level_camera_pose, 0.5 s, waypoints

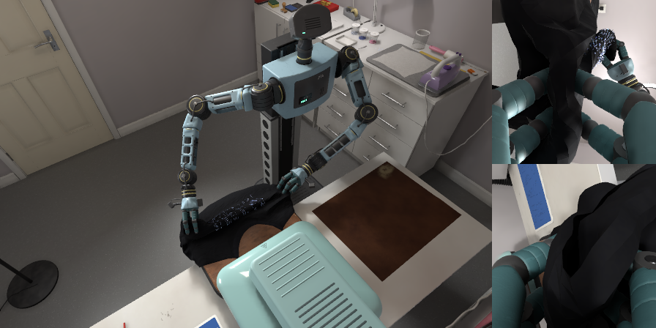R -306 1130 662, 8 53 -84, -4 85 53, 1, tips 18 -5 132, 19 12 132, -19 10 132, -19 -6 132. L 76 1158 868, -81 19 -56, -15 -98 -11, 0, tips 18 0 128, 19 -16 129, -19 -18 130, -19 0 128. Camera 1991, -6 74 67, 100 7 0
R423783416508553416496585553001t500500500i500500500m500500500r500500500 L519789467419519444485402489000t500500500i500500500m500500500r500500500

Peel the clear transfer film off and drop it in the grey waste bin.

R425783413508553416495585553000t500526483i500463476m500464475r500535474 L521789464420519443484402489000t500485491i500528485m500529484r500475482
